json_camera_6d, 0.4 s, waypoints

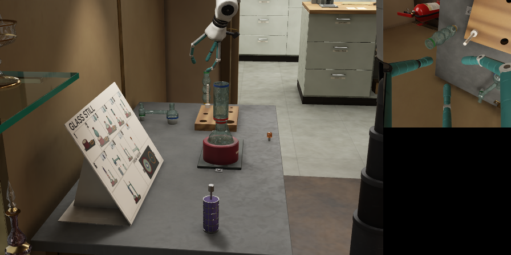R 48 -264 2083, -28 66 69, -46 54 -71, 61, tips 0 -37 200, 32 19 200, -32 18 199. Base. Camera 648, -1 -95 -33
{"arm": {"position": [0.048, -0.264, 2.083], "rotation": [0.843, 0.518, -0.148, -0.457, 0.542, -0.706], "gripper": 0.061, "thumb": [0.000, -0.037, 0.200], "index": [0.032, 0.019, 0.200], "middle": [-0.032, 0.018, 0.199]}, "base": [0.000, 0.000, 0.000]}

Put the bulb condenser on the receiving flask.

{"arm": {"position": [0.064, -0.268, 2.156], "rotation": [0.786, 0.575, -0.229, -0.565, 0.517, -0.643], "gripper": 0.062, "thumb": [0.000, -0.037, 0.200], "index": [0.032, 0.019, 0.200], "middle": [-0.032, 0.018, 0.200]}, "base": [0.000, 0.001, 0.000]}
